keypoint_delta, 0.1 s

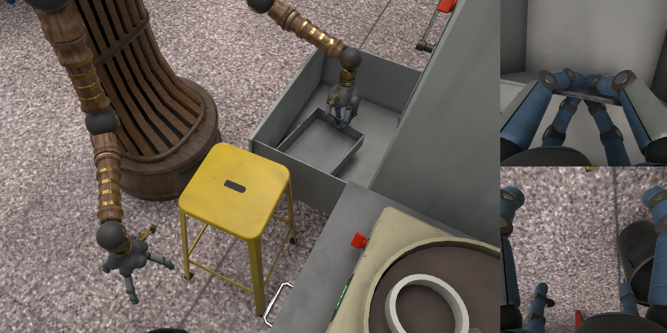R -405 1298 418, 1 100 -1, 4 -1 -100, 195, tips 0 -110 179, 109 0 179, 0 109 179, -109 0 179. L 347 1252 1001, -2 94 -33, -99 -7 -13, 6, tips 0 14 178, 14 4 178, 1 -11 177, -11 -3 178. Camera 1670, -1 84 54, 100 2 0

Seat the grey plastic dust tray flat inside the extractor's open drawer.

R500500500500500500500500500i500500500m500500500 L501497529508500497496500499t500482488i472491480m499526481r527510481
